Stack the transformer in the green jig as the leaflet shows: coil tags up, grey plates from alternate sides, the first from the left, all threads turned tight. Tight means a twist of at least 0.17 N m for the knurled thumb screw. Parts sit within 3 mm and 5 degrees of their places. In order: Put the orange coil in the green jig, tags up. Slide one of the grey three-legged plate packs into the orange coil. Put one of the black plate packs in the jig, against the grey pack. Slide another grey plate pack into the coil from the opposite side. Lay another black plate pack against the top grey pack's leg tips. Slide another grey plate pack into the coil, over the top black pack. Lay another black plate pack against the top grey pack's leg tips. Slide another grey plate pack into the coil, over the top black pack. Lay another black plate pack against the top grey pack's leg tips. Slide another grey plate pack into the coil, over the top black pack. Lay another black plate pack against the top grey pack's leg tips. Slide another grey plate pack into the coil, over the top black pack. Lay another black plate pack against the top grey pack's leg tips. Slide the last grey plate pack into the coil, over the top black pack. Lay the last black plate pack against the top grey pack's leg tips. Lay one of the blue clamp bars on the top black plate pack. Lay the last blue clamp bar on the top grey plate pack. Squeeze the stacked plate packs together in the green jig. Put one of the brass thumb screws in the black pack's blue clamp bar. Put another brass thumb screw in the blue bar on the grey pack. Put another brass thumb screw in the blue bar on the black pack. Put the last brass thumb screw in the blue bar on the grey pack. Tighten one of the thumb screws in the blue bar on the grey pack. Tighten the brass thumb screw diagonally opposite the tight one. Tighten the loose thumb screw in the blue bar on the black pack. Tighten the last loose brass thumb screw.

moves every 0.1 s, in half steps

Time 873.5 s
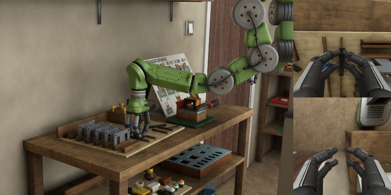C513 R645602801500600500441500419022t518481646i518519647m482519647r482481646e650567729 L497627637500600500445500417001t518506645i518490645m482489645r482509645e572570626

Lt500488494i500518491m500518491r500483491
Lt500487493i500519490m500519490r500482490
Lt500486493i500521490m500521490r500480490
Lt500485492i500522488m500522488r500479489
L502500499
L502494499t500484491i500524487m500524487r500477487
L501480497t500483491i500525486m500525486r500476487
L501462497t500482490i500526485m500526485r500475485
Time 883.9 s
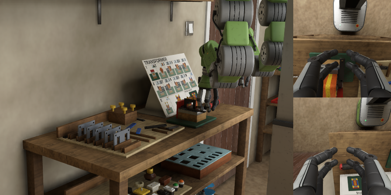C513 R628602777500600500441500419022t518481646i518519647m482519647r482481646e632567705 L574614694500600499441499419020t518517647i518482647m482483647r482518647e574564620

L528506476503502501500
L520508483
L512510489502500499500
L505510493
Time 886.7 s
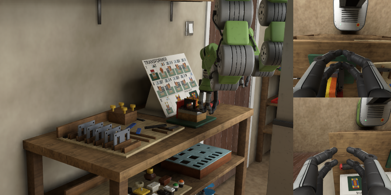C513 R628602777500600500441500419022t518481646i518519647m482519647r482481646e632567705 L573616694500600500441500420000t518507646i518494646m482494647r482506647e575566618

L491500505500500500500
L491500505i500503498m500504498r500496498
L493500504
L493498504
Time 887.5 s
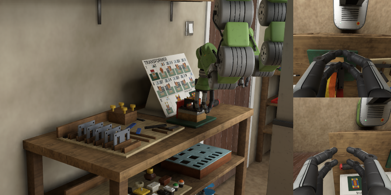C513 R628602777500600500441500419022t518481646i518519647m482519647r482481646e632567705 L569616697500600500441500420000t518507646i518494646m482494646r482507646e574565621

L494500505
L495500503
L496500500
L497498499
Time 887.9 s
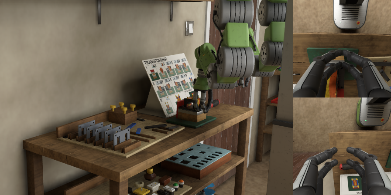C513 R628602777500600500441500419022t518481646i518519647m482519647r482481646e632567705 L568616698500600500440500420000t518507646i518494646m482494646r482507646e573565622

hold
hold
Lm500503498
hold
Lr500497498
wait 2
L504494495i500503499m500503499
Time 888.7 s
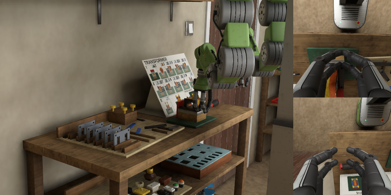C513 R628602777500600500441500419022t518481646i518519647m482519647r482481646e632567705 L568616698500600500440500420000t518507646i518494646m482494646r482507646e573565622

L509488491t500502500i500498500m500498500r500502500
L512482480500502500500t500507500i500492501m500491501r500509501
L511476469500506500500t500509500i500490501m500489501r500511501
L498472461500512500500r500508501
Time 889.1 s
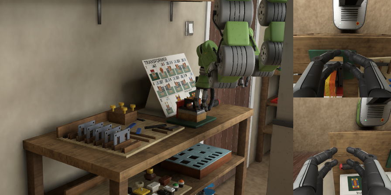C513 R628602777500600500441500419022t518481646i518519647m482519647r482481646e632567705 L570613695500600500439500421010t518513646i518488647m482487646r482514646e574564619

L476470454500518500500t500503500i500496500m500496500
L445476450500524500500r500501500
L420482449498530501500m500501500r500499500e491506473
L409486450497532499500t500499500e490508480
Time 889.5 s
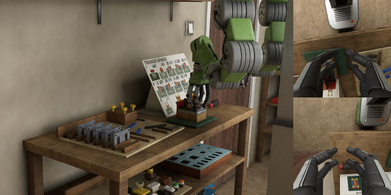C513 R628601777500600500441500419022t518481646i518519647m482519647r482481646e632567705 L561608686500600501428501431016t518516646i518484647m482483647r482517647e573564611

Re500498500 L401490452497532499500i500501500e489510488
L398492454498534501500e487502493
L398492455499534503500e486498498
L398494455499534503500m500501500r500499500e484496504
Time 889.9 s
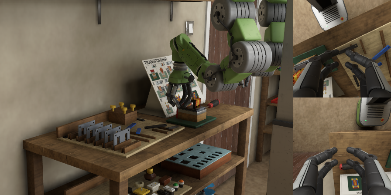C513 R628602777500600500441500419022t518481646i518519647m482519647r482481646e632567705 L537605675501600500411501454015t518515646i518485647m482484647r482516647e570564609

L398496455499534503500e478496509
L398494458499534503500e472496515
L398494458501534502500e465496516
L398496458501532502500e459492517
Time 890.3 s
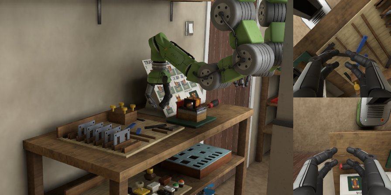C513 R628602777500600500441500419022t518481646i518519647m482519647r482481646e632567705 L515604666501600501402501478015t518515646i518485647m482485647r482515647e564563611

L397496456499532503500e453490517
L397496456499534503500e448490518
Re500498500 L398496458499534503500e441498517
L398496458499534503500
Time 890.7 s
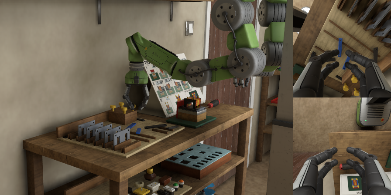C513 R628601777500600500441500419022t518481646i518519647m482519647r482481646e632567705 L492604657501600500400501503015t518515646i518485647m482485647r482515647e553561615

L396498459501534502500
L395500457501534502500
L397502456500532504500
L398504458500532504500
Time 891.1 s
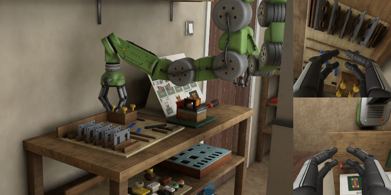C513 R628601777500600500441500419022t518481646i518519647m482519647r482481646e632566705 L469604648501600500404501529015t518515646i518485647m482485647r482515647e536561617

L401508461501534502500
L412514464501530502500
L428516469500524504500
L451514478500518504500
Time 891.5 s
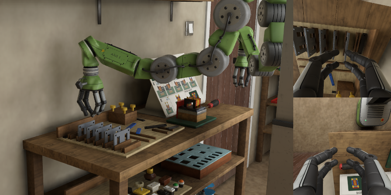C513 R627601777500600500441500419022t518481646i518519647m482519647r482481646e632566705 L450608641502600500413502549014t518515646i518485647m482485647r482515647e521558617

L470510486500512504500
L487504493
L498500496
hold
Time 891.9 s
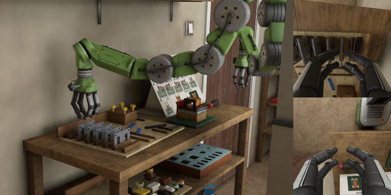C513 R628601777500600500441500419022t518481646i518519647m482519647r482481646e632566705 L446609639500600500416500554014t518515646i518485647m482485647r482515647e519558617

hold
hold
hold
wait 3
L503500501
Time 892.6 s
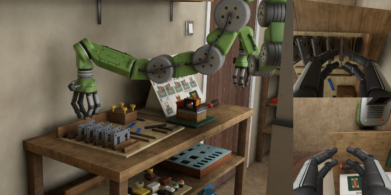C513 R628601777500600500441500419022t518481646i518519647m482519647r482481646e632566705 L446609639500600500416500554014t518515646i518485647m482485647r482515647e519559617

L503504501
L504510498
L504516498
L504522500502502499500
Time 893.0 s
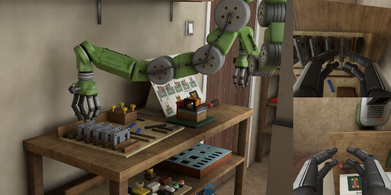C513 R628601777500600500441500419022t518481646i518519647m482519647r482481646e632566705 L446612640500600500416500554014t518515646i518485647m482485647r482515647e519560617

L503522501
L502520499
L501518497
L502512499
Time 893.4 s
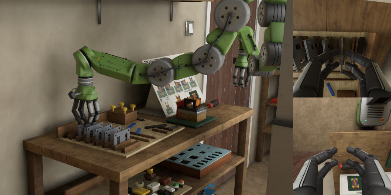C513 R628601777500600500441500419022t518481646i518519647m482519647r482481646e632566705 L446617640501600500416500554014t518515646i518485647m482485647r482515647e519561617

L504506498
L504502498
hold
hold
Lt500496501i500505500m500505500r500495500
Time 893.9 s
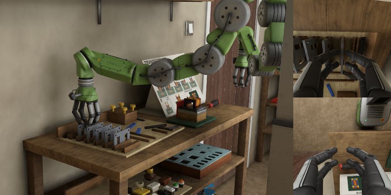C513 R628601777500600500441500419022t518481646i518519647m482519647r482481646e632566705 L446618640500600500416500554014t518515646i518485647m482485647r482515647e520562617

hold
Lt500495500i500505500m500505500r500495500
Lt500494500i500505500m500505500r500495500
Lt500494500i500505500m500505500r500495500
